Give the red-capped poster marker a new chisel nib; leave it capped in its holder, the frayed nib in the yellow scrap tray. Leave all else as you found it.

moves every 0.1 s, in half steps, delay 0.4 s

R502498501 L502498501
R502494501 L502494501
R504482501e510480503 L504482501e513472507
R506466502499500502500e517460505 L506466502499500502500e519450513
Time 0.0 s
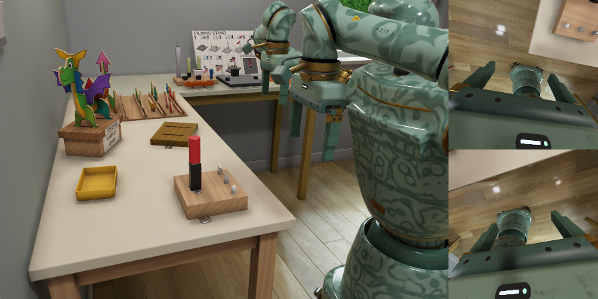C524 R536568497501600501471499596110e538537564 L539564400499600500471500596110e593525353

R506452502e522446504 L508448502e523438516
R506444502e522442502 L506444502e518438517
R502446501e522440502 L500446500e516442519
R500448500e522442502 L500448500e514444518
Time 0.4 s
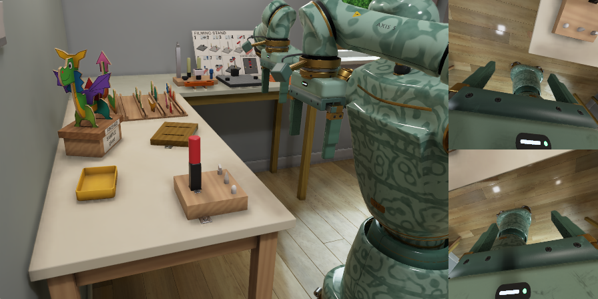C524 R536565497501600501471499596110e538536564 L539562400500600500471500596110e594523353

R500454500e518448501 L502452501e512450516
R500458500e516452500 L502456501e511454513
R500456500e516452500 L500458500e509456513
R500454500e516450500 L500456500e509454513
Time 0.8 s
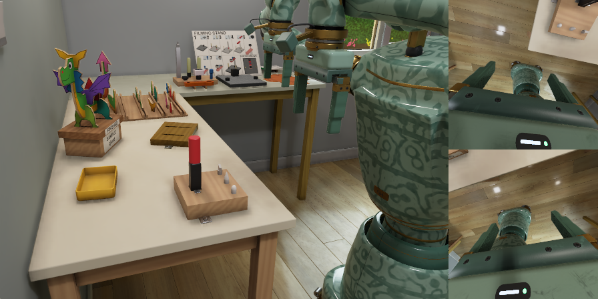C524 R537554497500600501471499596110e543523565 L540550400499600500471500596110e598510357

R502454501e516448500 L500456500e509454513
R500456500e516448500 L500456500e509454515
R498462499e515450500 L498462499500500500500e507458514
R498472499500500500500e513458499 L498474499e504466509
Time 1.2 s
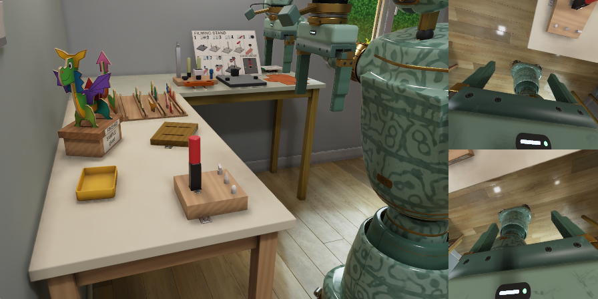C524 R537544497500600501471499596110e547512565 L540541400499600500471500596110e600499360

R498486499e506474500 Le501480504
L498498499
hold
R500498500500500500500 L500498500500500500500
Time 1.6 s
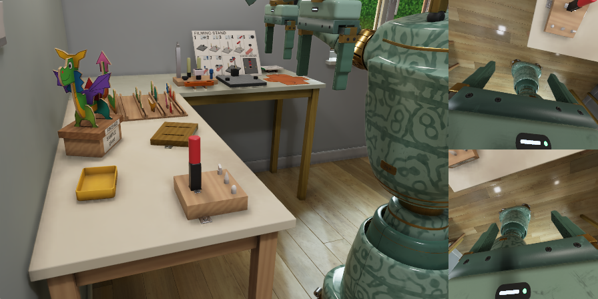C524 R537536497500600501471499596110e550502565 L540533400499600500471500596110e602490363

hold
hold
hold
B502499500
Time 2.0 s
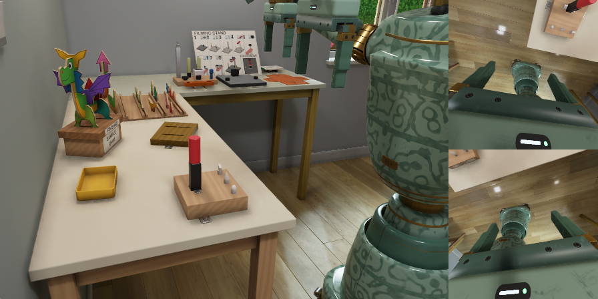C524 R536535497501600501471499596110e551499565 L539532400499600500471500596110e602488364

B505498500
L500498500 B507498500
B509497500
B511496500
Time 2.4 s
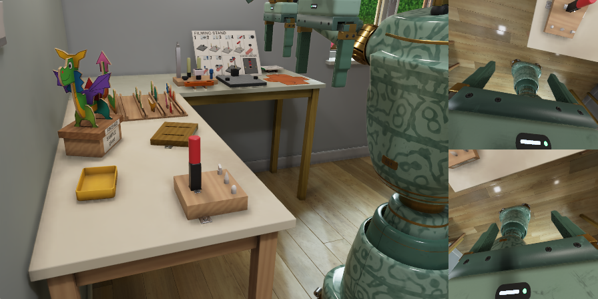C524 R536535497501600501471499596110e551499565 L539532400499600500471500596110e602487364

B512495500
B514495500
B516495500
B518494500
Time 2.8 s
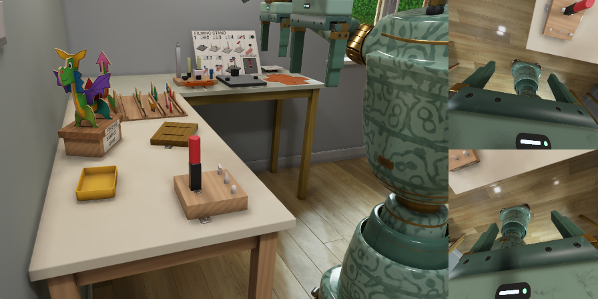C524 R533535497500600501471499596110e548499565 L536532400499600500471500596110e599487364

B519493500
B521493500
B522492500
B523492500
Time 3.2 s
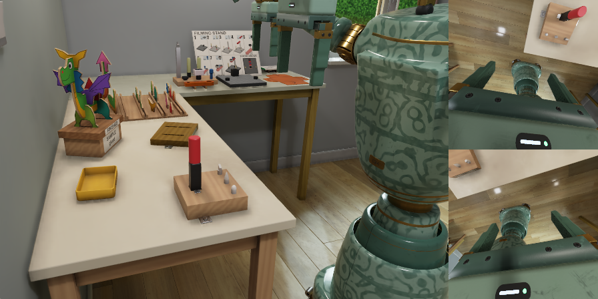C524 R526535497500600501471499596110e542498565 L529532400499600500471500596110e593487364

B523492500
B524492500
B525491500
B525491500
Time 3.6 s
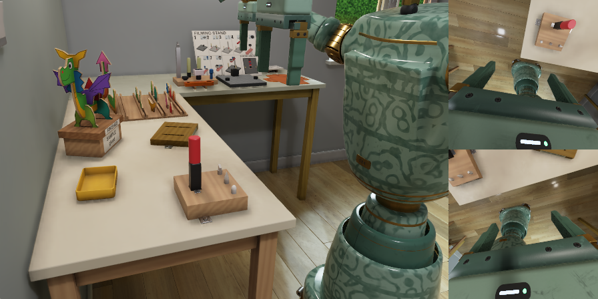C524 R517535498500600501471499596110e533498565 L520532401499600500471500596110e584487365

B525491500
B524491500
B525491500
B524492500
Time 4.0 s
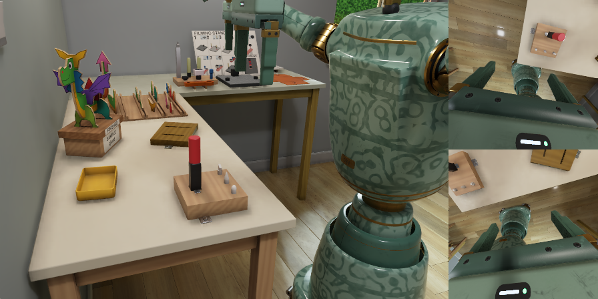C524 R506535498500600501471499596110e522498566 L509532401499600500471500596110e573487365

B523492500
B522492500
R502498501 B522492500
B520493500
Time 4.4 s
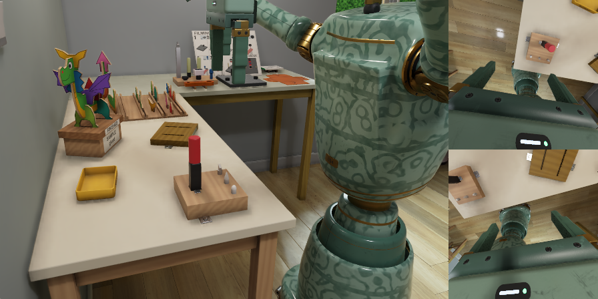C524 R495535499500600501471499596110e511498566 L498532402499600500471500596110e562487366

B519494500
B517494500
B516494500
B514495500
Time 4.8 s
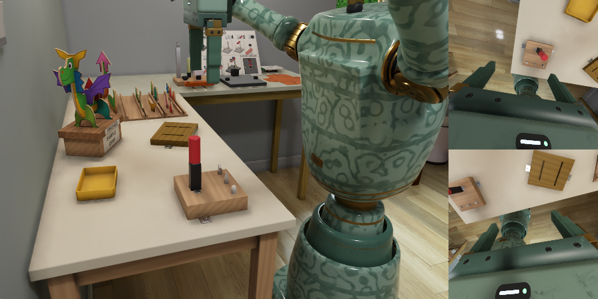C524 R485535499501600501471499596110e501498567 L488532402499600500471500596110e552487366

B512496500
B511497500
B509497500
B506498500
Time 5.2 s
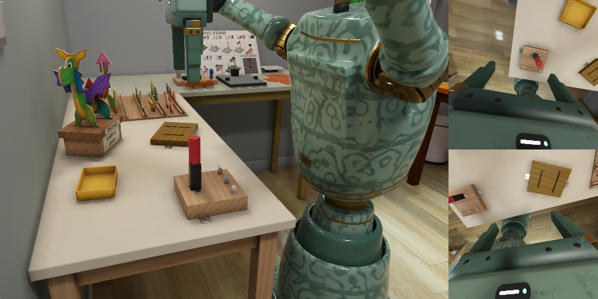C524 R477535499501600501471499596110e493498567 L480532402499600500471500596110e544487367

B504498500
hold
hold
hold
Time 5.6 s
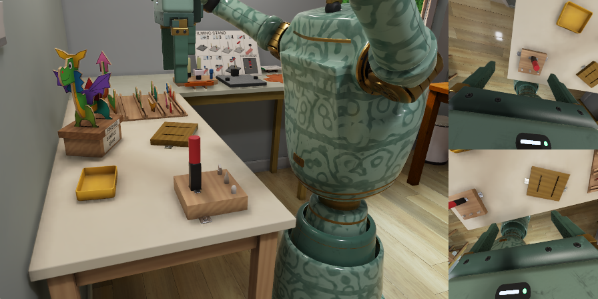C524 R473535499501600501471499596110e488498567 L476532402499600500471500596110e539487367

E501501
E514511
E538531
E562550
E570558
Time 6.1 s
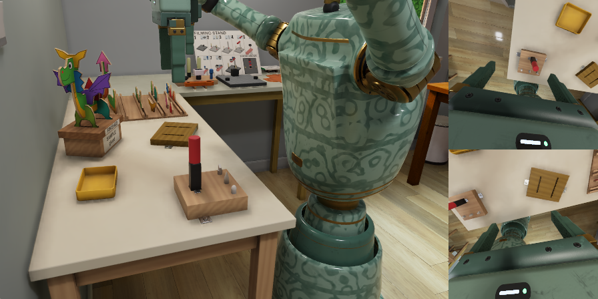C524 R472535500501600501471499596110e487498567 L475532403499600500471500596110e538487367

E556546
hold
hold
hold
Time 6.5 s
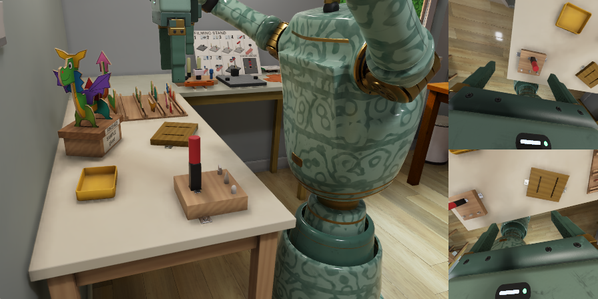C524 R472535500501600501471499596110e487498567 L475532403499600500471500596110e538487367

hold
hold
hold
R506510487492500490460
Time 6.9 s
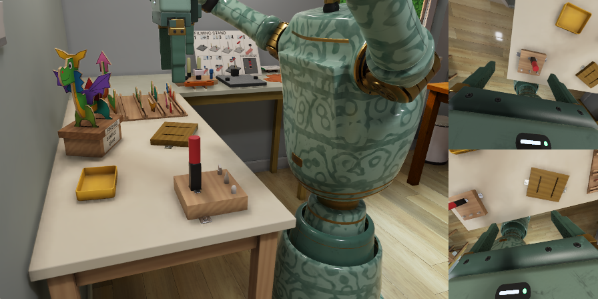C524 R472535500501600501471499596110e487498567 L475532403499600500471500596110e538487367

R508522472485502479460
R508530465481504471460
R509532460478504467476
R513532458479504465500
R513532458481506466500
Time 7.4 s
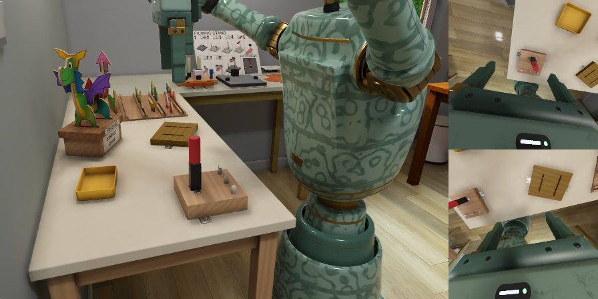C524 R473536498505600497471504596074e487499567 L475532403499600500471500596110e538487367

R513534458482508465500
R511534457483508463500
R511534457486510463500
R512534455488512464500
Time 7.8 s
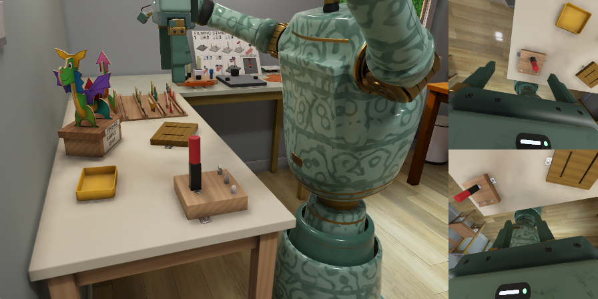C524 R475543489528594483478524595046e482509565 L475532403499600500471500596110e538487367

R510534454489512465500
R509534456490512463500
R510534454492514464500
R509534453494518465500
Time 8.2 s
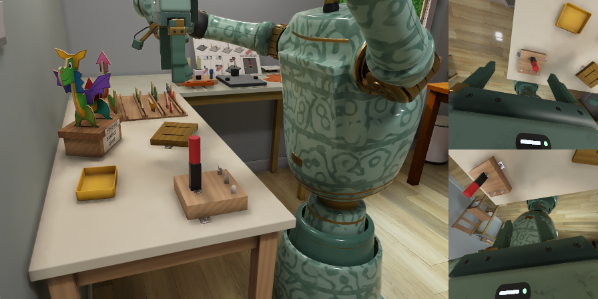C524 R477551480550581471493538592046e478519562 L475532403499600500471500596110e538487367

R508534455496520466500
R506536454498520466500
R506536454498522466500
R504536453499524468500
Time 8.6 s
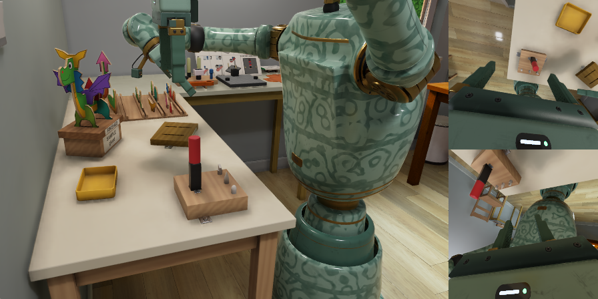C524 R479558470566564461513542590046e475531557 L475532403499600500471500596110e538487367

R503536454501526469500
R503536454501526469500 L502500501500500500460
R501536453501528472500 L505510508500500500460
R501534453502530475500e511540498 L508522517500500500460
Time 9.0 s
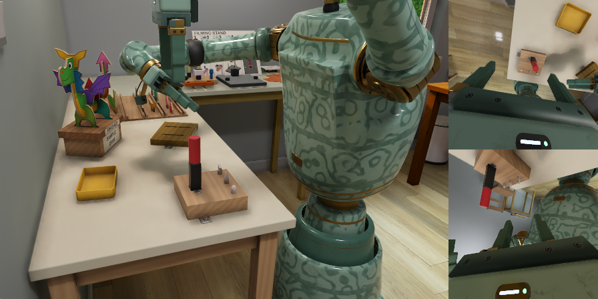C524 R480566460573545449537537585046e474542552 L475532403499600500471500596110e538487367

R500534455503532476500 L514540530500498500476
R500534455503532476500 L518554542
R500532455502534478500 L520566551500498500500
R501532458503536481500 L523570553500496500500
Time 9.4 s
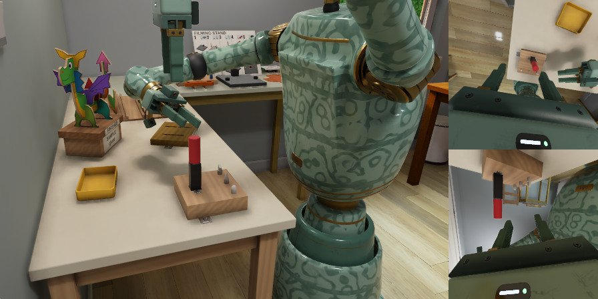C524 R480574450570531435559526576046e476553550 L475534404499600500471500596067e538488367

R500532460502536482500 L523570553
R500530460503536485500 L521564549500498500500
R501526458503536488500 L516552539
R502522463502532489500 L512534526501498498500
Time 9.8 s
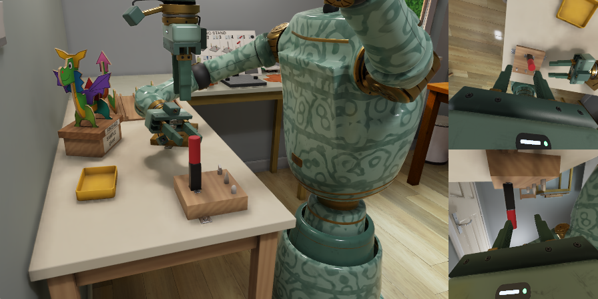C524 R481581441557521421579512560046e479561549 L479546413499600500469500595045e536491366

R501512479500520496500 L507516514
R502504494
R502498501500502500500 L502500501
R503498499
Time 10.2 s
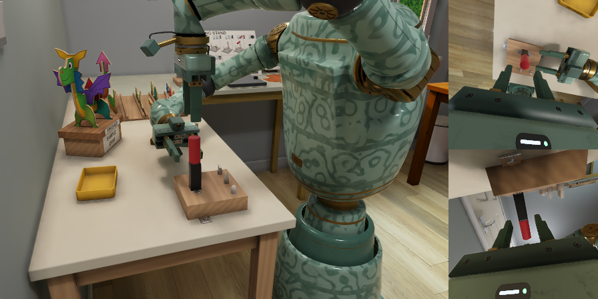C524 R480587432538518409592502539046e483568550 L483558422500600500468500595045e531494368

hold
hold
hold
hold
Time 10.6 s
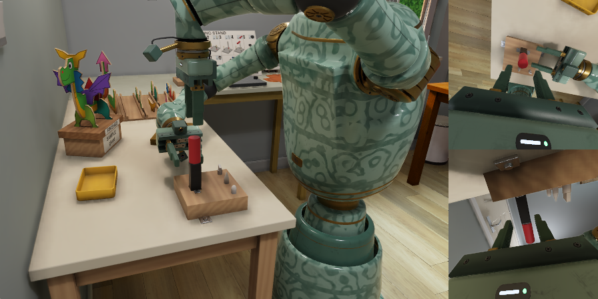C524 R481588430532517407595500533046e484570550 L483560423500600500467500595045e530495368

hold
hold
R502498501 L502496501
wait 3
R508506488500502500500 L501512498
R513514475 L503528499
R518516464 L503548499
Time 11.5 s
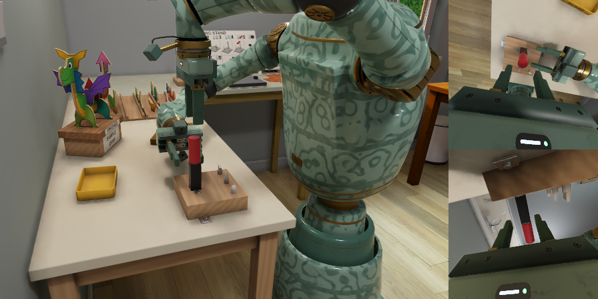C524 R481588430532517407594500533046e484570550 L483559423500600500467500595045e530495368

R518514461 L502562501
R514510466 L500560500
R511506476 L500548500
R508500488 L502536501
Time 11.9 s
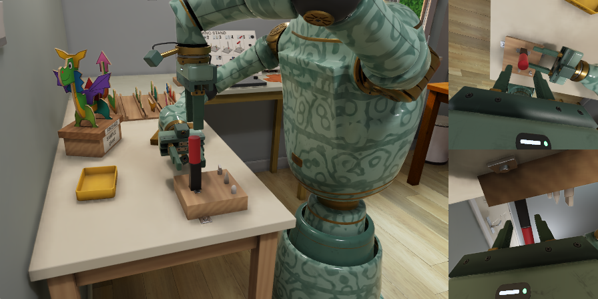C524 R482590427531517407595500532046e484571548 L483563423500600500467500595045e530496368

L503526502
R500500500 L502514501
R500500500
hold
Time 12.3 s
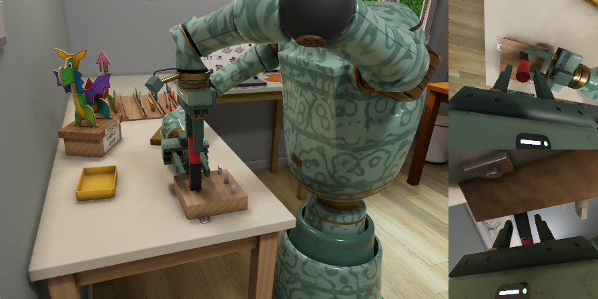C524 R485592420532517407595500532046e484573542 L483575423500600500467500595045e527503367

hold
R502498501500502500460 L500498500500502500460
R500500500500502500460 L501498498500502500460
R500500500500500500469 L503498499500500500469
hold
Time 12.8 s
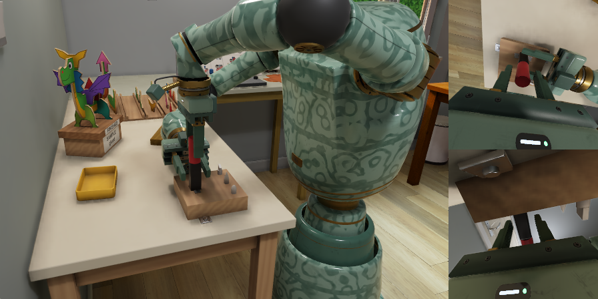C524 R485592420531517407595500532046e484573542 L483578423500600500468500595045e526505367

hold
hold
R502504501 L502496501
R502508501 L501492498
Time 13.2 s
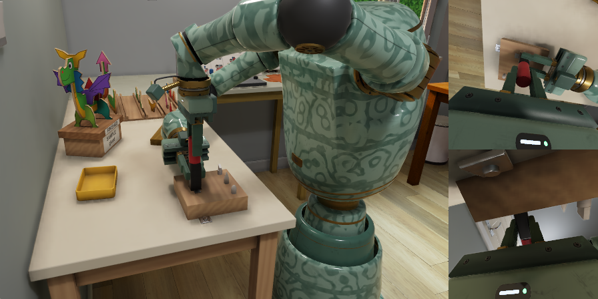C524 R485592420531518406595500531023e484573542 L483578423500600500468500595025e526505367

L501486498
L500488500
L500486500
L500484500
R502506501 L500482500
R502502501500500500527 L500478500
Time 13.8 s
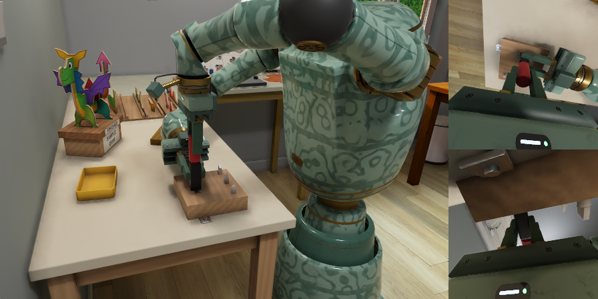C524 R485592420531517407595500531023e484573541 L483576423500600500468500595025e527504367

L500470500
R500498500 L500466500
L502478501
L502492501
